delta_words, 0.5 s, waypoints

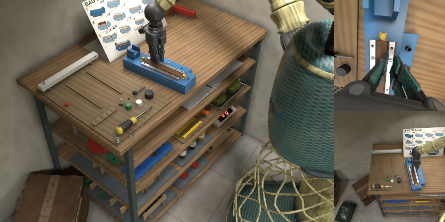R -38 1192 1555, 3 100 -3, 71 0 71, 15. Base. Camera 1276, 0 70 71, 100 0 0

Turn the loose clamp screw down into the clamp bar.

R right 3 down 1 away 7 ccw 55 B500500500
